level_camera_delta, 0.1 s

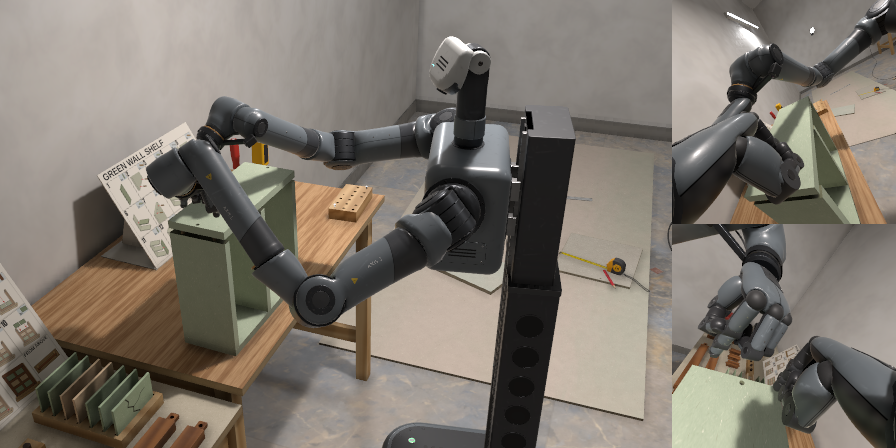R -342 724 1423, -20 94 -28, -67 -34 -65, 0, tips 23 44 81, 24 48 124, 6 44 75, -13 40 67. L -266 720 1370, 13 95 27, -3 28 -96, 0, tips 36 -44 84, 22 -34 118, 6 -44 75, -13 -40 67. Base. Camera 1092, -1 48 88, 100 1 0

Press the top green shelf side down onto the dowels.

R486499491501494492500t500500500i500499500m500500500r500500500 L500500500500500500500t494505495i501482507m500500500r500500500 B500500500
